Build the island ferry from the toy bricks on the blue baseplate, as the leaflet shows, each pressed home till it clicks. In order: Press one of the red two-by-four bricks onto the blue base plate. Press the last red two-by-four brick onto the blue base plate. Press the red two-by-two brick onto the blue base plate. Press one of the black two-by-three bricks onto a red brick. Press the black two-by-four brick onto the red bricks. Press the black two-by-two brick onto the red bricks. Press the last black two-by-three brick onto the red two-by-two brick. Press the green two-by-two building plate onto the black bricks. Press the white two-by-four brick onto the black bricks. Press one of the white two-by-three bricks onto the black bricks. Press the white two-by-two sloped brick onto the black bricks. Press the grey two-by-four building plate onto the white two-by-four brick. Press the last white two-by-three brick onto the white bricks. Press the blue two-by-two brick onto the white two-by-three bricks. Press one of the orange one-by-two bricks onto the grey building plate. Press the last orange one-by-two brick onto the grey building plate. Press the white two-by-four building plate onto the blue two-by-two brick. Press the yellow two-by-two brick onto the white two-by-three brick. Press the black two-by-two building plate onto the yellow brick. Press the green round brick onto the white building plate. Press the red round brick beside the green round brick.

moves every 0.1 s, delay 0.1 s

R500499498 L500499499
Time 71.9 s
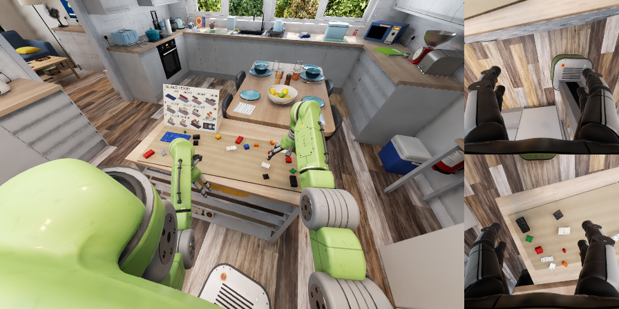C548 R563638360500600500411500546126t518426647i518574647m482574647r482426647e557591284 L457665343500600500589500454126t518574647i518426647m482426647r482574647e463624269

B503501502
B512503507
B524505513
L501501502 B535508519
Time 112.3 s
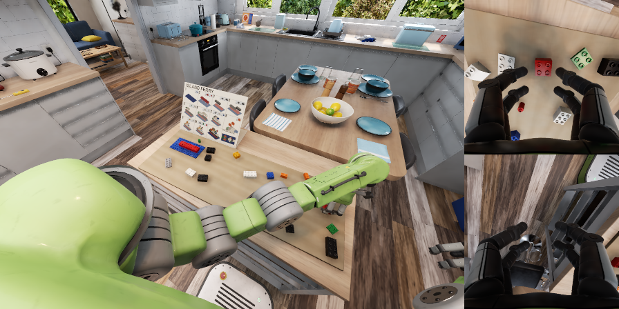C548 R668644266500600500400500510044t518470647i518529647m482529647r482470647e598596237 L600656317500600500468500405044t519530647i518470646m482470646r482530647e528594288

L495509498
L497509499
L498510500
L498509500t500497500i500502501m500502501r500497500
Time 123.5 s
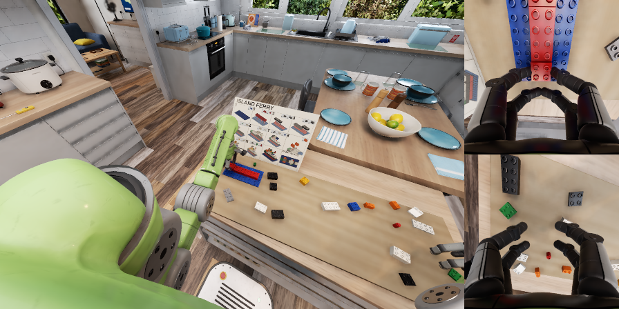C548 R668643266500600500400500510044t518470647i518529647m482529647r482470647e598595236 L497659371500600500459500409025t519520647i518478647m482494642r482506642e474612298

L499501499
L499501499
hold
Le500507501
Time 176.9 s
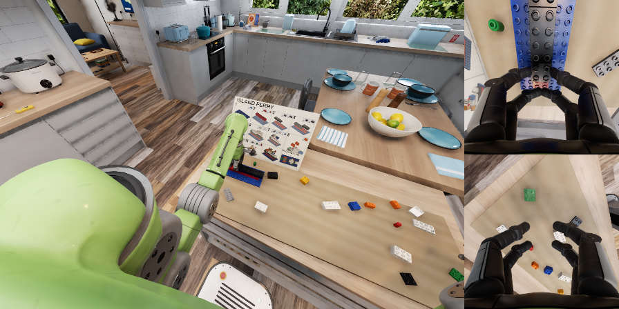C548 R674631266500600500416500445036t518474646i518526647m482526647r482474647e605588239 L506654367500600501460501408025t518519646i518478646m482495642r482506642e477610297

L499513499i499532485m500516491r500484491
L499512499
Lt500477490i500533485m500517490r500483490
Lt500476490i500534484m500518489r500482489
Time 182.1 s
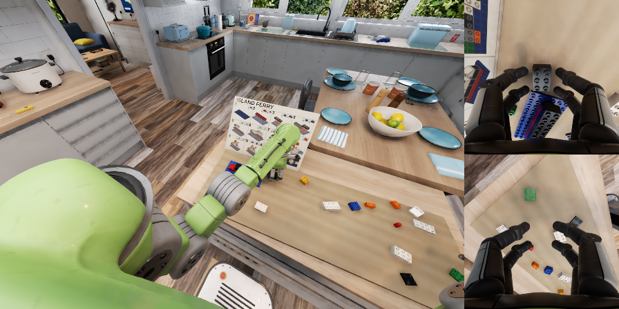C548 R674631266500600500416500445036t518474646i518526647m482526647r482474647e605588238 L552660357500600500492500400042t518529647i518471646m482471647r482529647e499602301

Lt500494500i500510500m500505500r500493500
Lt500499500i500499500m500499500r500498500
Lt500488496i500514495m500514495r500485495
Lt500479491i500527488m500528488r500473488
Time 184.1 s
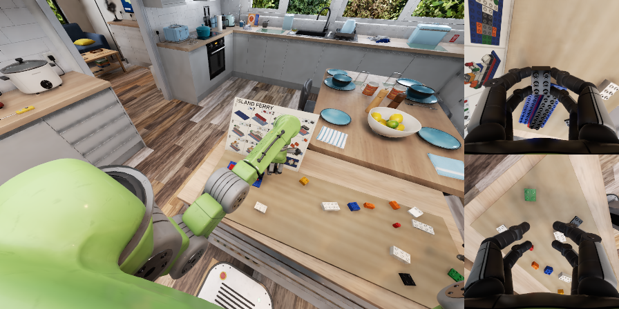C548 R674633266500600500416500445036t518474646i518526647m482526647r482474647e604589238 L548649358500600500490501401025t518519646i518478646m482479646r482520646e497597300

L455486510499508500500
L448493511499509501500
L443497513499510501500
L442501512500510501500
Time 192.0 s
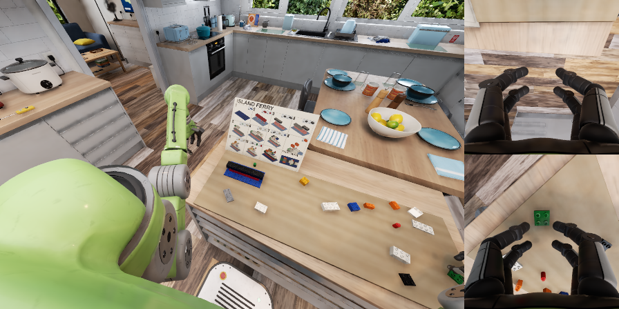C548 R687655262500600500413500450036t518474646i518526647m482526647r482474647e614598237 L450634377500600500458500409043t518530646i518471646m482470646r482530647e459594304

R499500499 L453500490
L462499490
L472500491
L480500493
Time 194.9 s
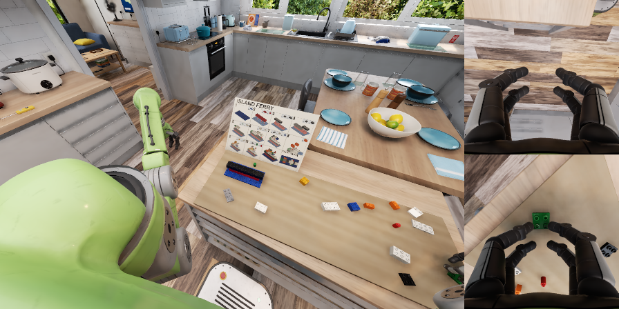C548 R687659262500600500413500451022t518480646i518518646m482517646r482482646e614601237 L428634373500600500458500409043t518530646i518471646m482470646r482530647e450595303

R499506500t500504501i500497501m500496501r500503501
R500503500t500502501i500498501m500498501r500502501
Rt500502501i500499502m500499502r500501502
Rt500504500i500496500m500496500r500504500
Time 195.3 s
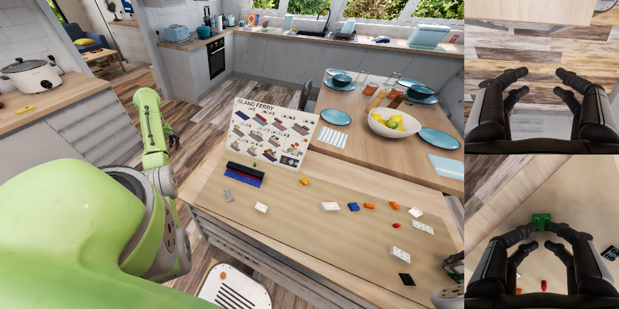C548 R687662262500600500413500451013t518485646i518514646m482512646r482486646e614602237 L428634373500600500458500409043t518530646i518471646m482470646r482530647e450595303

Rt500505500i500496500m500495500r500504500
Rt500505500i500495500m500495500r500505500
Rt500505500i500501500m500495500r500504500
Rt500500499r500504500
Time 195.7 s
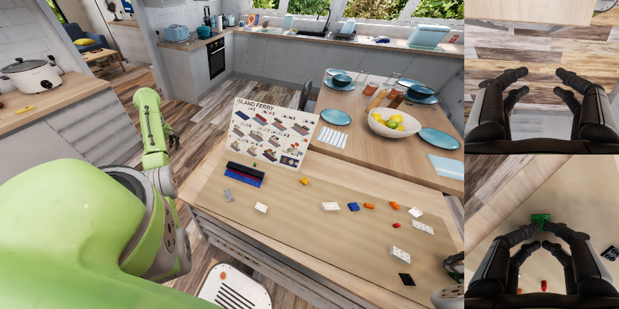C548 R687662262500600500413501451007t518490647i518513647m482506647r482492647e614602237 L428634373500600500458500409043t518530646i518471646m482470646r482530647e450595303

Rt500503498i500494498m500496498r500503499
Rt500508497i500486495m500489495r500510495
Rt500513495i500479491m500483491r500517491
R499500499t500515493i500477489m500481489r500519490
R499500499
R498497499m500482490r500518491
R497493500
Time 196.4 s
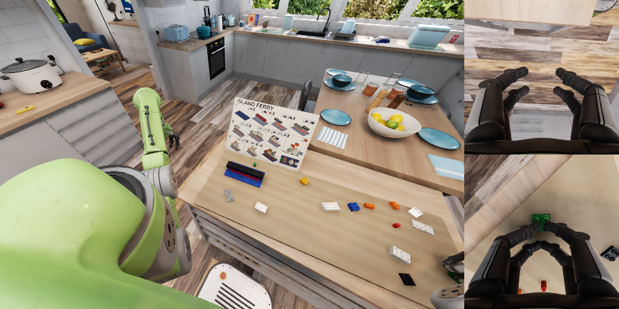C548 R687662262500600500413501451006t518490647i518512647m482504646r482493646e614602237 L428634373500600500458500409043t518530646i518471646m482470646r482530647e450595303

R492486504500501500500
R486480508500502500500
R478476513500504500500
R471475518500505501500
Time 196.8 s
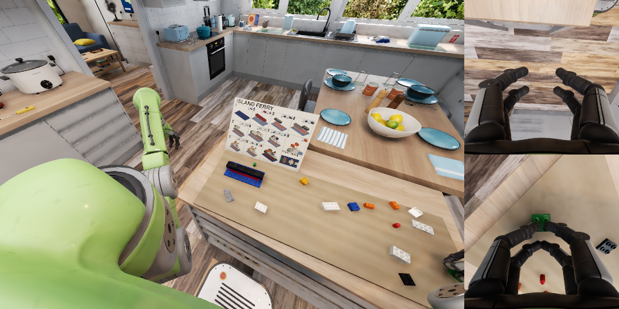C548 R683656264501600500412501453006t518490647i518512647m482504646r482493646e609602238 L428634373500600500458500409043t518530646i518471646m482470646r482530647e450595303

R463476523500506501500
R457479527500507501500
R453485530500509501500
R451490531500509501500
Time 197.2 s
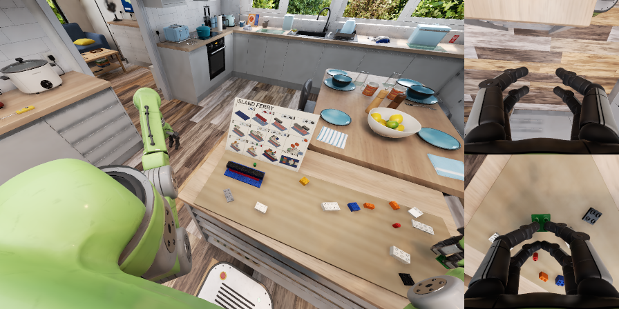C548 R670648272501600501408501460006t518490647i518512647m482504646r482493646e602602240 L428634373500600500458500409043t518530646i518471646m482470646r482530647e450595303

R450495532500509501500
R450498531500509501500 L500499499
R450500531500509501500e473502507 Le500501501
R450500531500509501500e474499507 Le500502501
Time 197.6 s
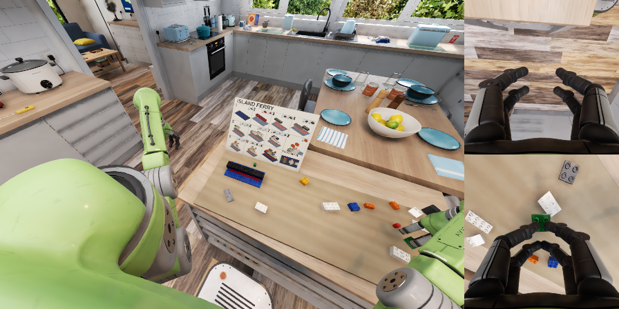C548 R648645287501600501404501474006t518490647i518512647m482504646r482493646e586605243 L428634373500600500458500409043t518530646i518471646m482470646r482530647e450595303

R450500532500509501500
R450501532500509502500
R450500531500508501500
R450500531500508501500
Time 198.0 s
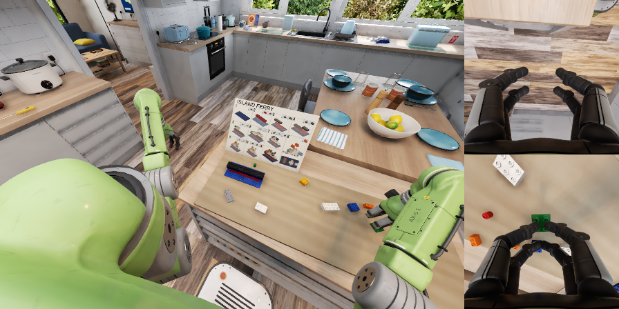C548 R628646300501600500401501486006t518490647i518512647m482504646r482493646e577608246 L428635373500600500457500409043t518530646i518471646m482470646r482530647e450596303

R451500531500509501500
R451500530500509501500
R451499530500509501500
R451500530501508501500
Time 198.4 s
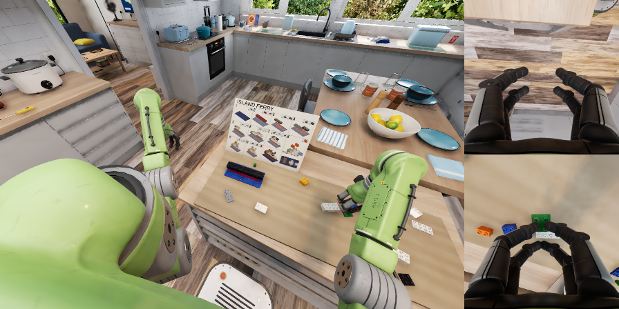C548 R608646313501600499400501498006t518490647i518512647m482504646r482493646e570609251 L428635373500600500458500409043t518530646i518471646m482470646r482530647e450596303

R452499531501508501500
R452500530500509501500
R452499531500509500500
R451499530501509500500
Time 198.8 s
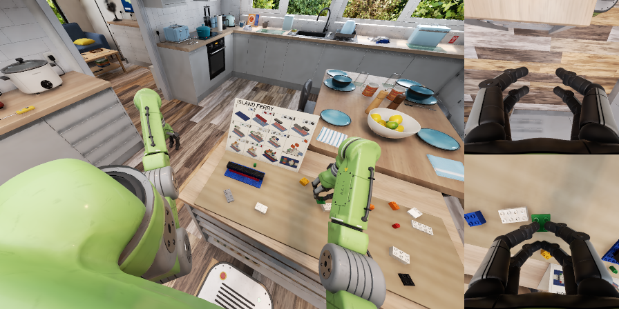C548 R590646325500600499400500509006t518490647i518512647m482504646r482493646e566610257 L428635373500600500458500409043t518530646i518471646m482470646r482530647e451596303

R451499530501508501500
R452499530501508501500
R452499530501509501500
R452499530501509500500
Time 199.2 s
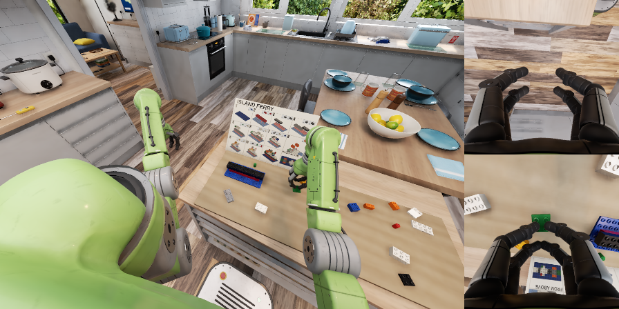C548 R567647339501600499403501523006t518490647i518512647m482504646r482493646e557611270 L428635372500600500458500409043t518530646i518471646m482470646r482530647e451596302

R453500529501508500500
R456500528502508501500
R462501523502507501500
R469501519501506500500
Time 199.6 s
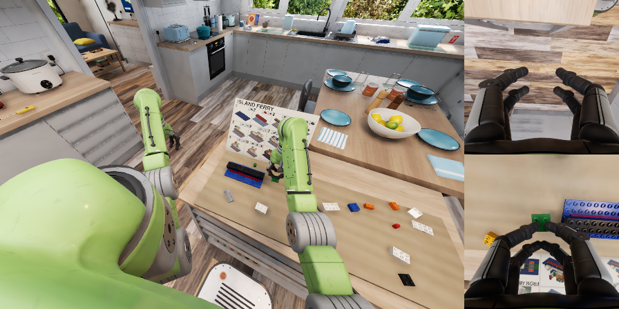C548 R548647352500600499406501535006t518490647i518512647m482504646r482493646e549610280 L428635372500600500458500409043t518530646i518471646m482470646r482530647e451596302

R477502514501504500500
R484502510501503501500
R492502505
R497500501
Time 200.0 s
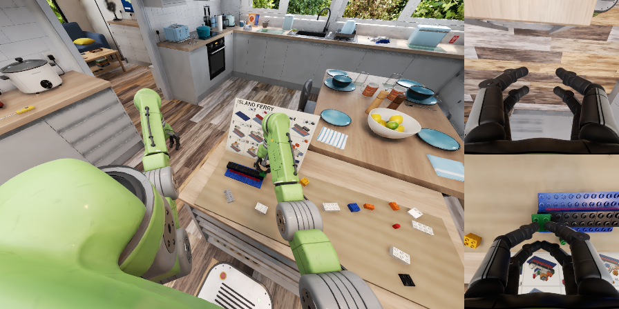C548 R540648357501600499408501540006t518490647i518512647m482504646r482493646e546609284 L428635372500600500458500409043t518530646i518471646m482470646r482530647e451596302

R500500499501500500500
hold
hold
hold
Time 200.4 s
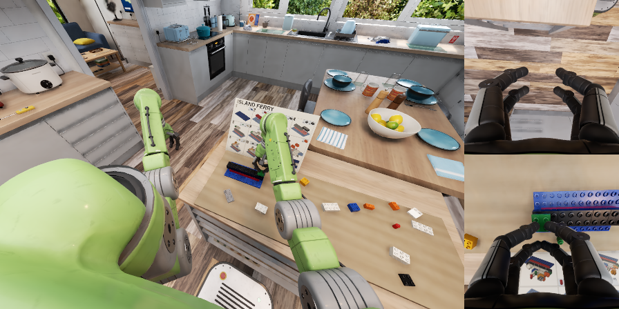C548 R539649358500600500408500540006t518490647i518512647m482504646r482493646e545609285 L428635372500600500458500409043t518530646i518471646m482470646r482530647e451596302

hold
hold
R502499497
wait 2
R501499498
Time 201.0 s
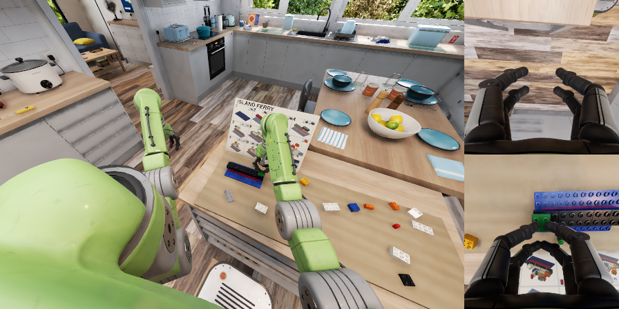C548 R539649358500600500408500540006t518490647i518512647m482504646r482493646e545609284 L428635372500600500458500409043t518530646i518471646m482470646r482530647e451596302

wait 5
R500499498
R499500498
R499502498
R499502498501500500500
R500501498
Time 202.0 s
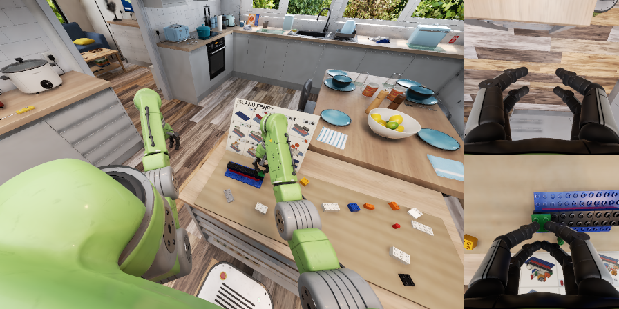C548 R539649358500600500408500540006t518490647i518512647m482504646r482493646e545609284 L428635372500600500458500409043t518530646i518471646m482470646r482530647e451596302

R500501498
hold
R500501498
hold
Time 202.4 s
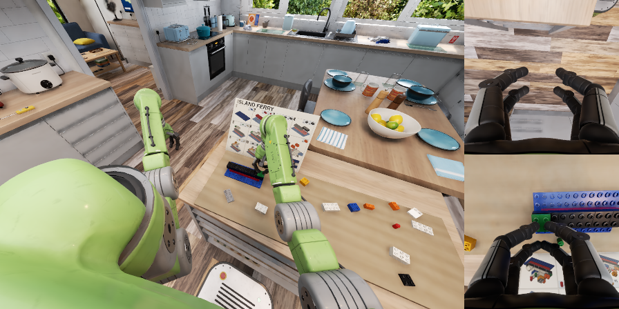C548 R538650358500600500408500540006t518490647i518512647m482504646r482493646e545610284 L428635372500600500458500409043t518530646i518471646m482470646r482530647e451596302

hold
R501500497
hold
R501500498
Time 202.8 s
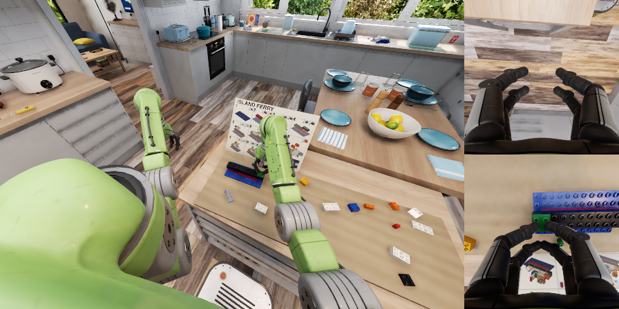C548 R538650358500600500408500540006t518490647i518512647m482504646r482493646e545611284 L428635372500600500458500409043t518530646i518471646m482470646r482530647e451596302

R501500499
hold
R500500499
R500501499
R501503498
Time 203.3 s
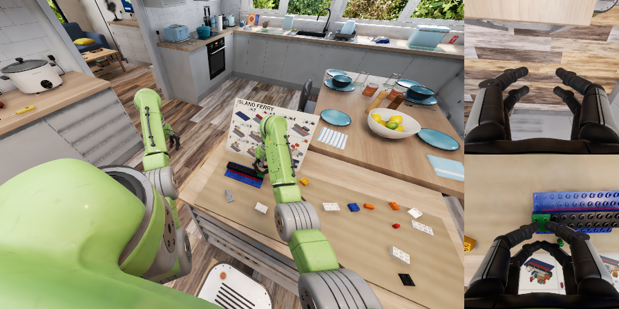C548 R538651358500600500408500540006t519490647i518512647m482504646r482493646e545611284 L428635372500600500458500409043t518530646i518471646m482470646r482530647e451596302

R501506498
R500509498
R500511499
R500511499
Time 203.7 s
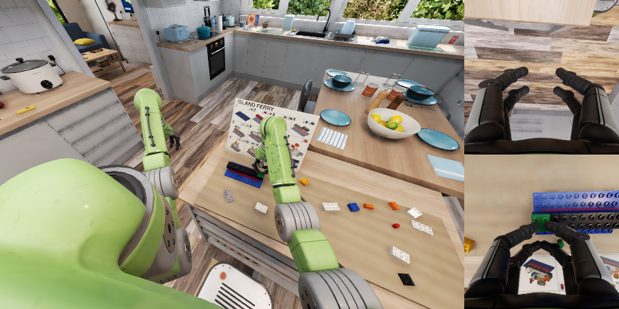C548 R538652358500600500408500540006t519489647i518511647m482504646r482493646e545611285 L428635373500600500458500409043t518530646i518471646m482470646r482530647e451596303

hold
hold
hold
R501507498
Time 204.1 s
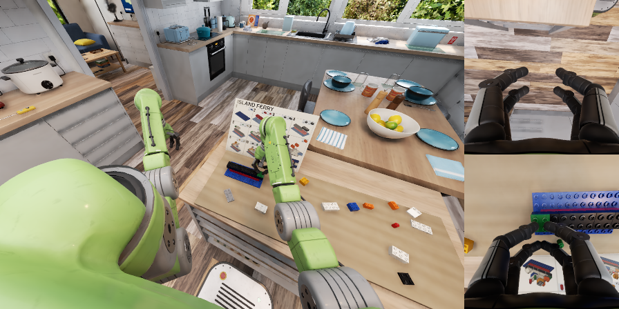C548 R538652359500600500408500540007t519489647i518511647m482504646r482493646e545611286 L428635373500600500458500409043t518530646i518471646m482470646r482530647e451597304

R501503498t500515493i500479490m500483490r500517491
R501501498t500508496i500487494m500492495r500509495
R501499498t500495499i500503498m500509499r500493499
Rt500487500i500514500m500520501r500482501
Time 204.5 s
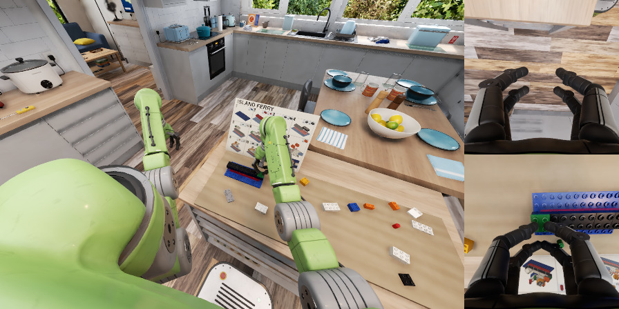C548 R538652358500600500408500540007t519488646i518511646m482506645r482493645e545611284 L428635373500600500457500409043t518530646i518471646m482470646r482530647e451596302

Rt500485501i500516501m500520502r500481502
Ri500513501
Rt500496500i500505500
Rr500498500
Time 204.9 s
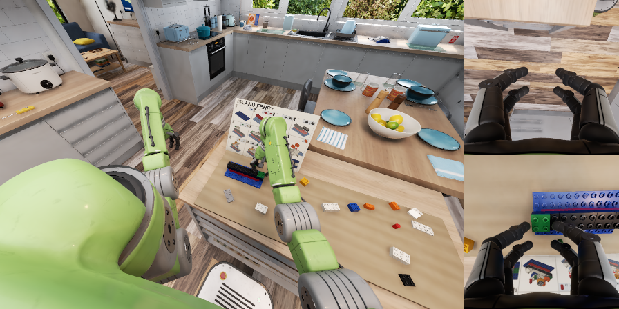C548 R538652358500600500408500540037t519474647i518526647m482525647r482475647e545611284 L428635372500600500458500409043t518530646i518471646m482470646r482530647e451596302

hold
hold
R501496498
R503492497500498500500
R507489494500495500500
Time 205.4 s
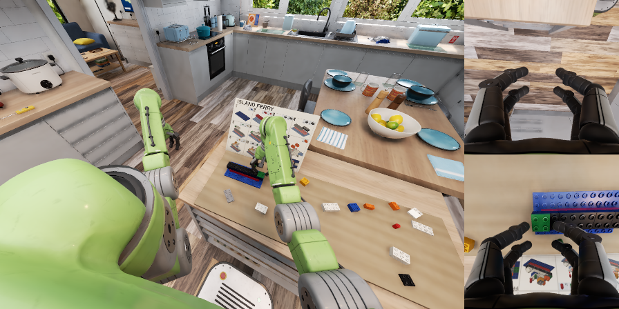C548 R538651358500600500408500540037t519473647i518526646m482525647r482474647e545611283 L428635372500600500458500409043t518530646i518471646m482470646r482530647e451596302

R511488491500491500500
R518486488500486500500
R524486485500481500500
R531488481499475500500
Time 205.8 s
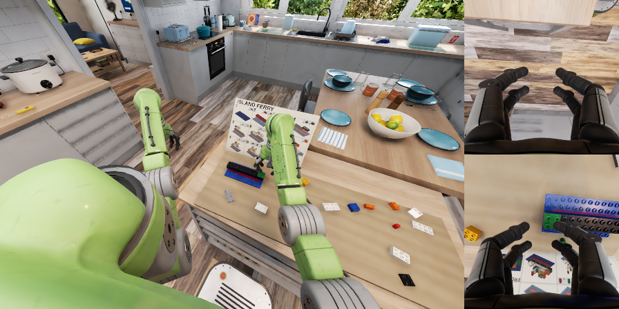C548 R544646354500600501403500525037t519473647i518526646m482525647r482474647e547610282 L428635372500600500458500409043t518530646i518471646m482470646r482530647e451596302

R537490478499471500500t500498500i500503500m500503500r500497500
R541493476499468500500t500497500i500504500m500505500r500496500
R542497475499466500500t500497500
R543499474499465499500
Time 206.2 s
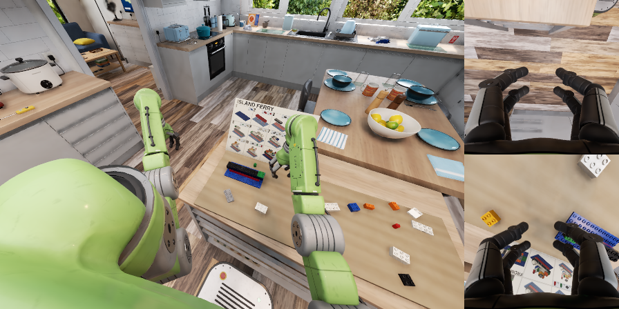C548 R559642346500600501401500484042t519471647i518529646m482529647r482471647e554607274 L428635372500600500458500409043t518530646i518471646m482470646r482530647e451596302

R543500474499465499500
R543500474499466500500
R543500475500466500500
R543500475500466500500
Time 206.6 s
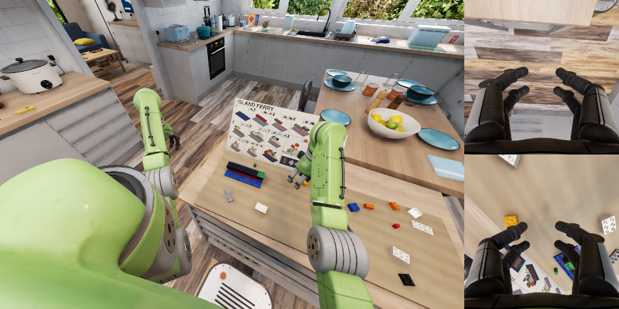C548 R576642336500600500421500439044t519470647i518530646m482530647r482470647e561605265 L428635372500600500458500409043t518530646i518471646m482470646r482530647e451596302

R542501474499465499500
R542505474499466499500
R541509476500467500500
R537514478500470500500
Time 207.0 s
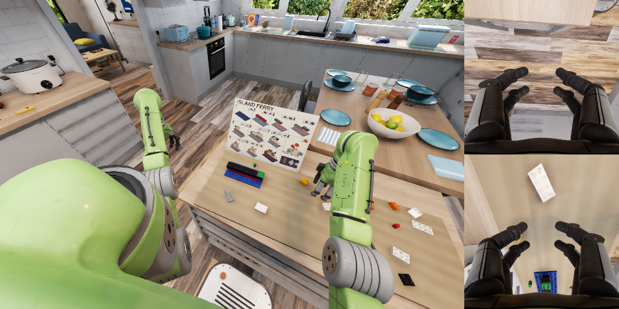C548 R593644326500600500458500409044t519470647i518530646m482530647r482470647e566603258 L428635372500600500458500409043t518530646i518471646m482470646r482530647e451596303

R533517480500473499500
R526519483500479499500
R521518487500484500500
R514515491500489500500
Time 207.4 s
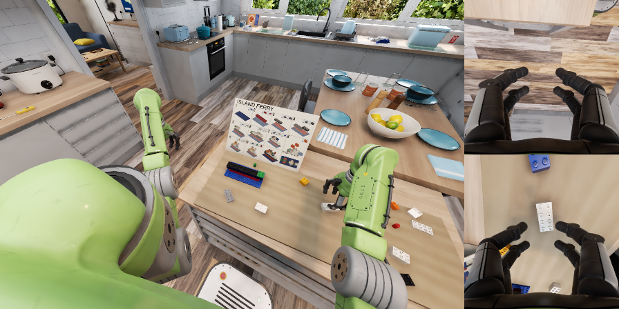C548 R606651319500600500492500400044t519470647i518530646m482530647r482470647e570605253 L428635373500600500458500409043t518530646i518471646m482470646r482530647e450596303

R508511495500493499500
R503506497
R501503498
hold
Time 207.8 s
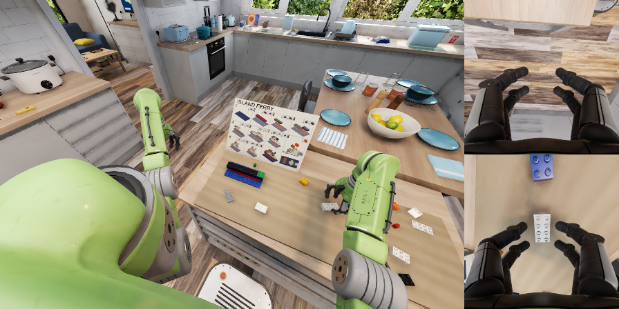C548 R609655317500600500501500400044t519470647i518530646m482530647r482470647e571607251 L428635372500600500458500409043t518530646i518471646m482470646r482530647e450596303

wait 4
R499500499
hold
Re501492501
hold
